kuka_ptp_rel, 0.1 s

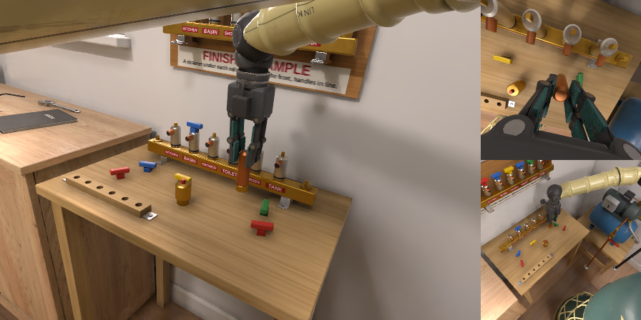R joints 108 28 70 104 101 74 -125, 715 -2 895, 3 1 -100, 29 -96 0, 26. Torso joints 560. Camera 283 -379 1131, 68 61 -40, 70 -71 9

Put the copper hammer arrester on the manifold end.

PTP_REL {A1 0.43, A2 1.05, A3 0.15, A4 -1.78, A5 0.75, A6 0.99, A7 -2.84}
GRIP(17.8)
